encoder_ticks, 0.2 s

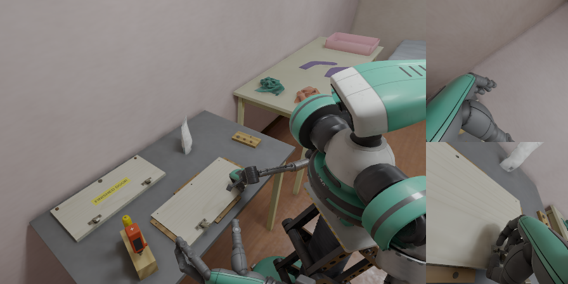R joints -27 13 -1 128 -31 -96 72, 258 -357 18, -13 -11 -99, 32 -95 6, 8, tips 18 30 106, 18 61 108, 6 44 73, -10 40 65, -21 39 58. L joints 25 26 13 121 79 -61 69, 488 173 507, 14 -99 8, -99 -14 1, 96, tips 15 12 123, 21 -106 124, 4 -106 125, -13 -107 122, -28 -104 102. Torso joints 333. Base. Camera 530 468 970, -15 -77 -61, -98 21 -3
1743,2194,2039,3501,1698,957,2869,8,18,30,106,18,61,108,6,44,73,-10,40,65,-21,39,58,2329,2339,2191,3424,2948,1356,2829,96,15,12,123,21,-106,124,4,-106,125,-13,-107,122,-28,-104,102,333,0,0,2048

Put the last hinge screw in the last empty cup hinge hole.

1743,2194,2039,3501,1698,957,2869,9,18,30,106,18,63,108,6,44,74,-10,40,66,-21,39,59,2329,2339,2191,3424,2948,1356,2829,96,15,12,123,21,-106,124,4,-106,125,-13,-107,122,-28,-104,102,333,0,0,2048
